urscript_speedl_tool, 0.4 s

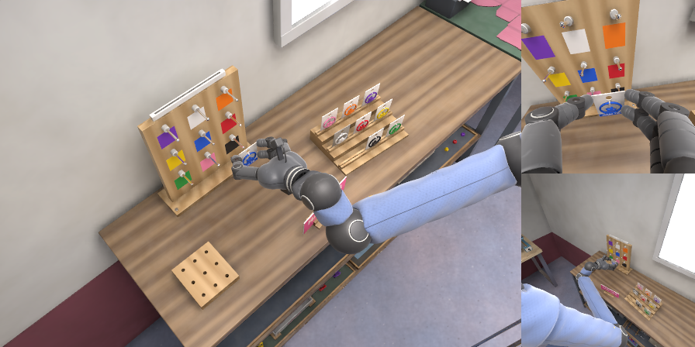R -67 874 629, -56 46 69, 82 17 55, 49, tips 0 -37 177, 15 37 178, -15 34 178. Base. Camera 1069, -4 83 55, 100 5 0

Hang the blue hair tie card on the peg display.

speedl(in_tool([0.037, -0.116, 0.071, 0.03, -0.01, -0.03]), a=5)
rq_move(197)
set_thumb([0.000, 0.000, 0.000])
set_index([0.000, 0.000, 0.000])
set_middle([0.000, 0.000, 0.000])
set_base([0.000, 0.000, 0.000])
